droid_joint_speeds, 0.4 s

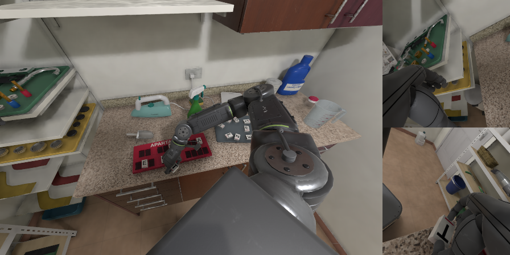R joints 72 62 -104 117 102 -43 -60, 358 -162 958, 0 0 -100, -16 99 0, 23, tips 15 15 91, 14 63 92, 5 38 53, -8 36 47, -18 35 43. L joints 132 43 -115 105 88 -68 62, 547 165 1296, 0 0 -100, -100 0 0, 81, tips 13 10 103, 18 -89 104, 3 -90 105, -11 -90 102, -24 -88 86. Torso joints 856. Base. Head -41 48. Camera 113 -53 1524, 50 -44 -75, -66 -75 0

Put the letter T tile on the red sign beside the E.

[0.01, -0.95, 0.22, -1.03, 0.43, -0.85, -1.01, 0.91, 0.000, 0.000, 0.000, 0.000, 0.000, 0.000, 0.000, 0.000, 0.000, 0.000, 0.000, 0.000, 0.000, 0.000, 0.000, 0.00, 0.00, 0.00, 0.01, 0.00, 0.00, 0.00, 0.00, 0.000, 0.000, 0.000, 0.000, 0.000, 0.000, 0.000, 0.000, 0.000, 0.000, 0.000, 0.000, 0.000, 0.000, 0.000, 0.000, 0.000, 0.000, 0.000, 0.00, 0.00]
